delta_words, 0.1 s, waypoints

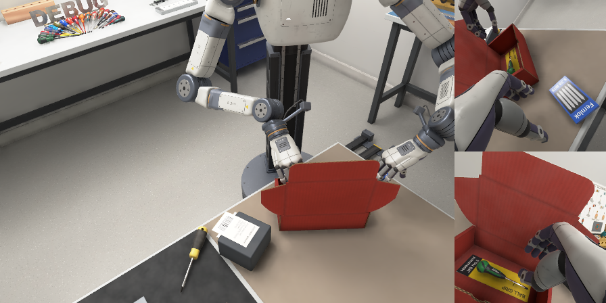R 162 734 660, 36 90 -26, 3 -29 -96, 29, tips 15 25 124, 21 69 125, 4 69 126, -12 70 122, -27 72 110. L 432 794 714, 0 100 0, 100 0 10, 70, tips 14 -3 127, 22 -86 129, 3 -89 129, -14 -91 125, -31 -88 110. Base. Camera 864, -5 68 73, 100 7 0

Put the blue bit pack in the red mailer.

R right 0 tipleft 1 open 1t500500500i500500500m500500500r500500500l500500500 L left 8 down 7 away 32 ccw 2 open 26t500516497i499480495m501483496r502484496l504484492 B500500500
